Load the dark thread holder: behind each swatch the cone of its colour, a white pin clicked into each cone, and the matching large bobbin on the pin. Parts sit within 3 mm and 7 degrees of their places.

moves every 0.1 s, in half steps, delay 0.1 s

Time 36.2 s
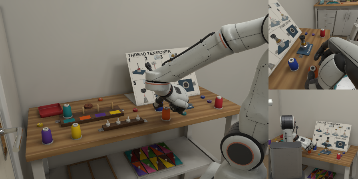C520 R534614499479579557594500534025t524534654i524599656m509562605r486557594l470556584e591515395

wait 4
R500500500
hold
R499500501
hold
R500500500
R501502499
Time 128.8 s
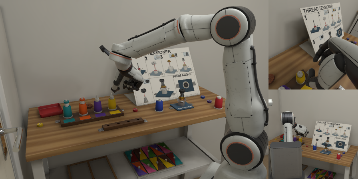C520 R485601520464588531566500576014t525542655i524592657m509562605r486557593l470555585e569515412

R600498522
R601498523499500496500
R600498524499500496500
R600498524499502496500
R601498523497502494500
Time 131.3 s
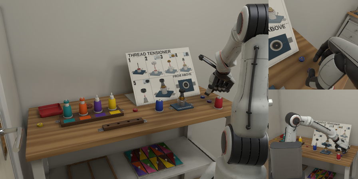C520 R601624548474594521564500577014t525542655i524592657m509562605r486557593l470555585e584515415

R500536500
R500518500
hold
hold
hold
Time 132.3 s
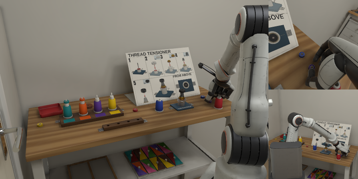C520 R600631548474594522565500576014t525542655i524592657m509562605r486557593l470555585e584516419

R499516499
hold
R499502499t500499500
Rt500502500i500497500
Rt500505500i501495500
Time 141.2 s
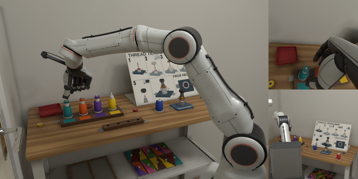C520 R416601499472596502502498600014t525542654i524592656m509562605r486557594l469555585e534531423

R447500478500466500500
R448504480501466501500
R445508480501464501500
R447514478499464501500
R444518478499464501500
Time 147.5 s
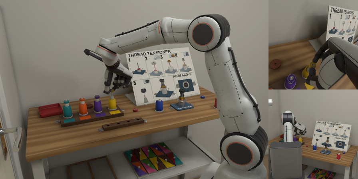C520 R468605521478597512549500587007t525546654i525586656m509564589r486561580l469559572e553521423

hold
hold
R503500500
R503502500
R503510500
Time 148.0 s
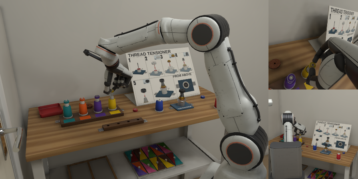C520 R468605521480597512549500587008t525546654i525586657m509564589r486561579l469559572e552521423

R503516500
R503518500
R501514499
R501510499
R501510499
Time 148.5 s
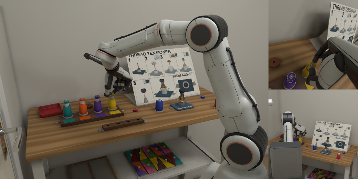C520 R468610521480597512549500587008t525546654i525586657m509564589r486561579l469559572e552522424

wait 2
Rt501507498i501493498
Rt500503499i500497499
Rt500499500i500501500
hold
Rt500498500i500502500
R503500500t500498500i500502500
Rt500497500i500502500
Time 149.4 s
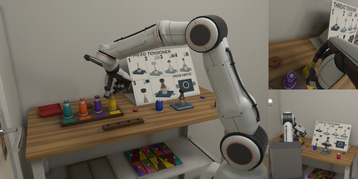C520 R468611521480597512549500587012t525543654i525588657m509564589r486561579l469559572e551522424

Rt500498500i500502500m500500501r500500501l500500501
Rt500499500m500499507r500499502l500499502
R501486499t500501500m500497511r500497509l501497507
R501470499i500501500m500498511r500498506l501498505
R504446496m500500508r500496506l501498507
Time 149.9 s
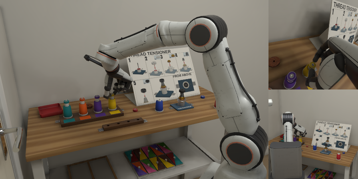C520 R468609521479597512549500587013t525542654i525590657m509562598r486559585l469557577e552522423

R504426493m500501505r500498505l501499506
R508420482t499494501i499506500
R512430469t498488502i498511501m500500502r500500503
R518450455t495485511i496515511r500501502l500500501
R524468444t496486518i497517521r500501502
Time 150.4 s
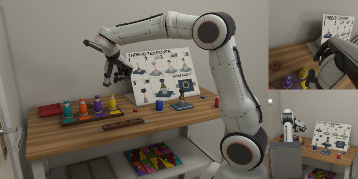C520 R470591516479597512549500587025t523534656i524599658m509562605r486556592l470556584e558519418

R529488434t502485518i499514517
R531502425t502490511
R526514437t501495504i501503502
R517520460t501499501i500501501
R509518483t501499500
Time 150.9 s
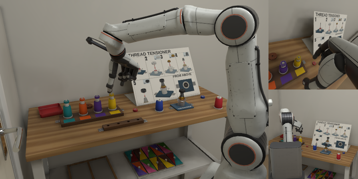C520 R477591499479597513549499587051t522517677i522617678m509562605r486557593l469556584e569515409

R503508494t499498500
Rt498499500
hold
hold
hold
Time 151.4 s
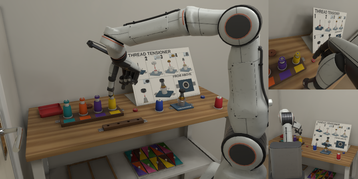C520 R478592498479597512549500587052t522516677i522617678m509562605r486557593l469556584e569515409

R503498500
hold
hold
hold
hold
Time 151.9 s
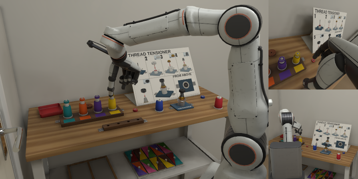C520 R478592498479597512549500587052t522516677i522617678m509562605r486557593l469556584e569515409

hold
hold
hold
hold
hold
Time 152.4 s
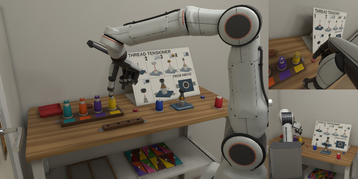C520 R478592498479597512549500587052t522516677i522617678m509562605r486557593l469556584e569515409

done
